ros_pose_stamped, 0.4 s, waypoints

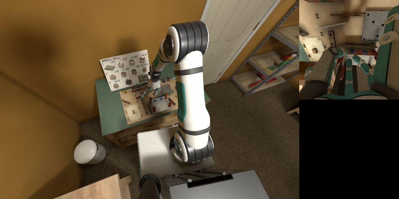R 533 64 142, -3 6 -100, -68 -73 -2, 20, tips 0 -18 147, 113 -36 129, 11 14 146, -11 15 147, -112 -36 130. Base. Camera 10 177 920, 50 -8 -86, -16 -99 0
pose: {position: {x: 0.5332, y: 0.0645, z: 0.1415}, orientation: {x: -0.930, y: 0.367, z: 0.025, w: 0.021}}
gripper: {position: 0.0199}
thumb: {thumb_x: 0.0000, thumb_y: -0.0177, thumb_z: 0.1470}
index: {index_x: 0.1128, index_y: -0.0363, index_z: 0.1293}
middle: {middle_x: 0.0109, middle_y: 0.0144, middle_z: 0.1465}
ring: {ring_x: -0.0108, ring_y: 0.0147, ring_z: 0.1468}
little: {little_x: -0.1117, little_y: -0.0361, little_z: 0.1301}
base: {forward: 0.0000, left: 0.0000, turn_left: 0.000}

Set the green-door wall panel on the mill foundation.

pose: {position: {x: 0.5690, y: 0.0883, z: 0.1603}, orientation: {x: -0.999, y: 0.026, z: -0.009, w: 0.026}}
gripper: {position: 0.0203}
thumb: {thumb_x: 0.0000, thumb_y: -0.0176, thumb_z: 0.1470}
index: {index_x: 0.1127, index_y: -0.0362, index_z: 0.1294}
middle: {middle_x: 0.0109, middle_y: 0.0146, middle_z: 0.1464}
ring: {ring_x: -0.0111, ring_y: 0.0153, ring_z: 0.1467}
little: {little_x: -0.1123, little_y: -0.0365, little_z: 0.1297}
base: {forward: 0.0000, left: 0.0001, turn_left: 0.000}
